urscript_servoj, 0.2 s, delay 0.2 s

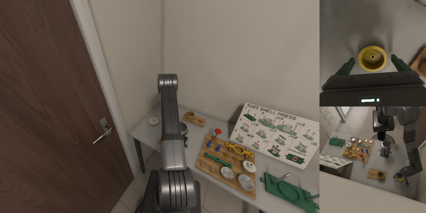R joints -16 71 49 0 61 6, 731 126 32, 0 0 -100, 17 -99 0, 110. Torso joints 508. Base. Camera -83 21 760, 75 18 -63, 24 -97 0
servoj([-0.2829, 1.2333, 0.8525, -0.0042, 1.0582, 0.1126])
rq_move(0)
set_torso([0.508])
set_base([0.000, 0.000, 0.0000])

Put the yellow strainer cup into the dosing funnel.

servoj([-0.2827, 1.2415, 0.8572, -0.0054, 1.0409, 0.1129])
rq_move(89)
set_base([0.000, 0.000, -0.0001])
